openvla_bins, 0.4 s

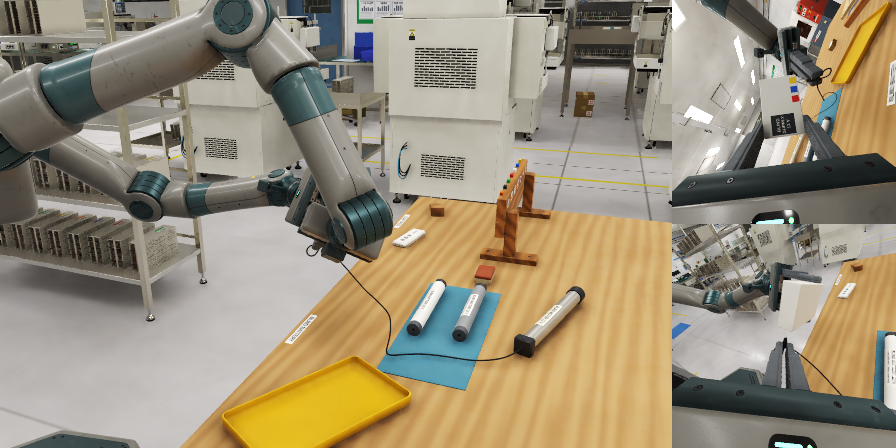R -25 38 1107, -24 17 96, 91 39 16, 7. L 25 -20 1199, 58 24 -78, -39 92 -1, 69. Camera 569, -2 -94 -34

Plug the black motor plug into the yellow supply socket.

131 118 130 121 141 127 1 128 128 128 128 128 128 118
